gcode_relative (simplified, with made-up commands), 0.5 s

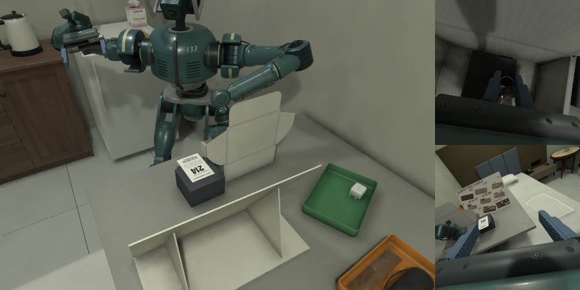R 375 -233 334, 84 46 -29, 44 -89 -13, 110. L 461 266 40, 39 30 -87, 61 -79 0, 25. Base. Camera 1211 296 681, -78 -9 -62, -12 99 0

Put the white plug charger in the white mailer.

T2 G91 G1 X0.0 Y0.0 Z-0.7 A0.0 B0.0 C0.0 S46.6
